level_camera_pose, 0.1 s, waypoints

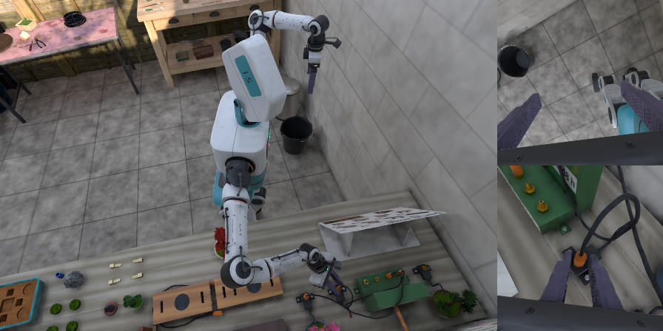R 296 1219 215, 52 80 -31, -50 -1 -86, 27. L 236 831 1027, 0 100 0, -12 0 -99, 128. Base. Camera 1273, -5 83 56, 100 6 0
R574805304552580469450499414027 L559708507500600500488500401128 B500500500

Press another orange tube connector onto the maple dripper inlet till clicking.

R574805304551581470450499414036 B499500500
